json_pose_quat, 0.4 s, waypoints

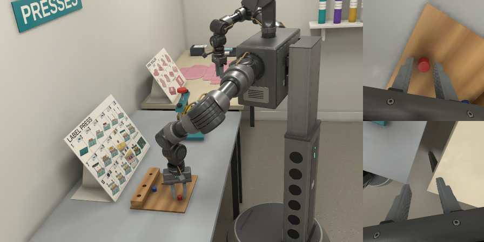R 460 -315 1001, 0 0 -100, 78 -63 0, 42. L 225 580 808, 0 0 -100, 85 53 0, 33. Base. Camera -528 1656 1759, 50 -76 -43, -86 -51 -9
{"right": {"position": [0.460, -0.315, 1.001], "rotation": [0.001, -0.903, -0.429, -0.002], "gripper": 0.042}, "left": {"position": [0.225, 0.580, 0.808], "rotation": [0.001, -0.483, -0.876, -0.001], "gripper": 0.033}, "base": [0.000, 0.000, 0.000]}

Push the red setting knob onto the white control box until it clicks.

{"left": {"position": [0.225, 0.580, 0.803], "rotation": [0.000, -0.483, -0.876, -0.001]}}
